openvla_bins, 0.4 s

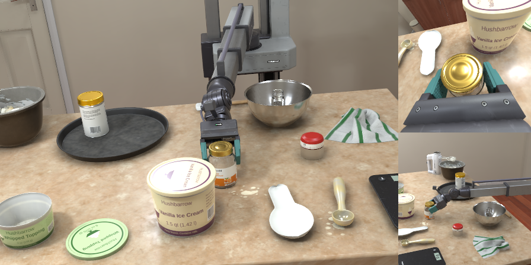R 56 64 1306, 4 79 -61, -100 8 3, 71. Camera 715, -9 -89 -44

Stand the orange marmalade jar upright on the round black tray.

127 114 121 128 128 128 172
